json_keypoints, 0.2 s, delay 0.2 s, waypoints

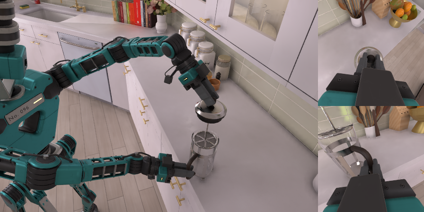R 695 146 96, 88 43 -21, 43 -90 -1, 14. L 712 238 376, 70 -7 -71, -10 -99 0, 24. Camera 819 -361 814, -35 70 -62, 90 44 0
{"right": {"points": [589.4, 95.3, 120.8, 687.5, 161.8, 95.7, 702.4, 130.9, 95.5]}, "left": {"points": [627.6, 247.0, 460.5, 709.8, 216.4, 375.6, 714.3, 260.5, 375.6]}}

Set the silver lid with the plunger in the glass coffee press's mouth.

{"right": {"points": [590.0, 93.9, 120.8, 690.6, 155.0, 95.3, 699.8, 136.4, 95.4]}, "left": {"points": [627.6, 247.0, 400.5, 711.0, 228.5, 315.6, 713.1, 248.4, 315.6]}}
